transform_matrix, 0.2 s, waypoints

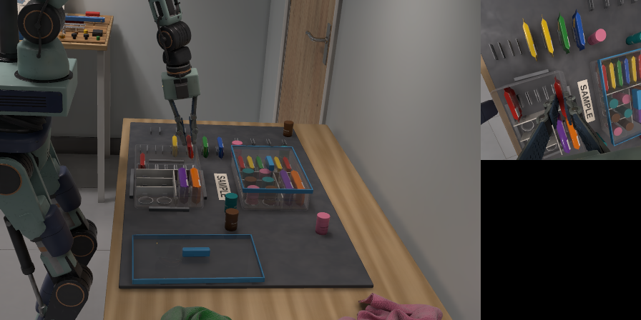R 415 -69 119, 18 0 -98, 98 2 18, 13. Base. Camera 298 -1783 822, 14 90 -41, 99 -12 8
matrix: -0.015 0.984 0.178 0.415 1.000 0.016 -0.004 -0.069 -0.007 0.178 -0.984 0.119; gripper: 0.013
base: 0.000 0.000 0.000

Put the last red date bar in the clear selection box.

matrix: -0.014 0.984 0.177 0.416 1.000 0.015 -0.002 -0.068 -0.005 0.177 -0.984 0.094; gripper: 0.011
